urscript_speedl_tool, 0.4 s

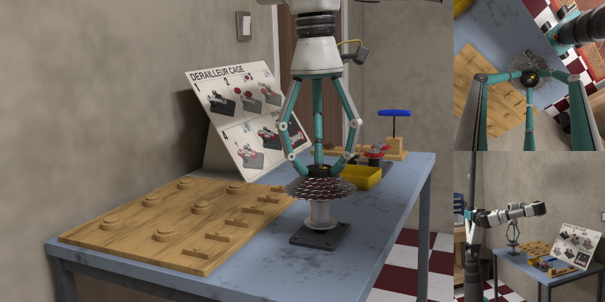R 134 201 698, 0 100 0, -18 0 -98, 40, tips 0 -26 199, 23 14 199, -23 13 199. Camera 322, -2 23 97, 100 7 0

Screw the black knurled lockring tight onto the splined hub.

speedl(in_tool([0.000, 0.000, 0.000, 0.00, 0.00, 0.00]), a=5)
rq_move(194)
set_thumb([0.000, -0.049, 0.014])
set_index([0.068, 0.036, 0.023])
set_middle([-0.060, 0.038, 0.022])
